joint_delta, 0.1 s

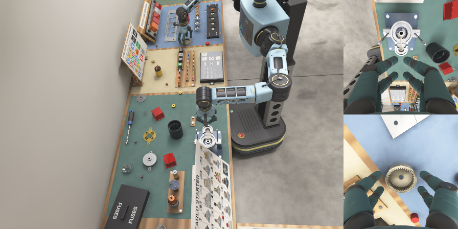R joints 49 83 -77 97 -99 63 -31, 390 -458 814, 0 0 -100, -69 -73 0, 74, tips 19 -45 131, 19 46 131, -19 45 131, -19 -46 131. L joints 108 77 -108 92 -76 90 0, 449 412 1012, -4 -17 -98, 97 -25 0, 10, tips 18 13 131, 19 -13 131, -19 -13 131, -19 13 131. Torso joints 722. Base. Camera 588 1174 2124, 2 -60 -80, -97 18 -16

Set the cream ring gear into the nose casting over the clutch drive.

R490491494490493484502501t500500500i500500500m500500500r500500500 L500500500500500500500501t500500500i500500500m500500500r500500500 B500500500
